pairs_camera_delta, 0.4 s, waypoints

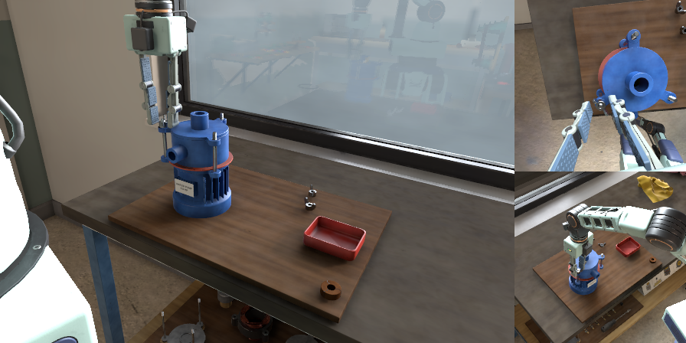R -190 -114 722, -4 90 43, 93 18 -30, 34. Base. Camera 423, 4 -90 -42

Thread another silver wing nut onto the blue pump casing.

position x=+13 y=-56 z=-27 rotation rx=+0.6 ry=-19.1 rz=-9.0 | base forward=+0 left=+0 turn_left=+0.0
